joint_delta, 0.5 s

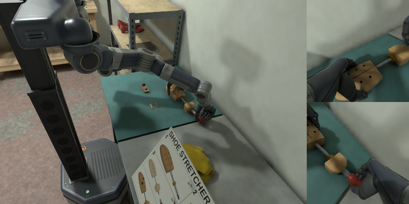R joints -19 68 94 55 -49 -63 -63, 611 -260 828, -21 -2 -98, 94 26 -21, 24, tips 16 24 125, 19 63 125, 4 62 125, -12 59 121, -28 61 109. L joints -20 27 -4 70 -4 -57 33, 580 -13 824, 1 -26 -97, -100 -4 0, 76, tips 15 -3 124, 21 -94 126, 4 -94 125, -13 -92 121, -27 -92 108. Torso joints 624. Base. Camera 89 -847 1556, 29 70 -65, 94 -35 4

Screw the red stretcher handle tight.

R542507464411419468597485t504545479i501477491m500487495r500495499l500500500 L499498500503496501504485t502453491i499528499m500512499r501505500l501501500 B500500500
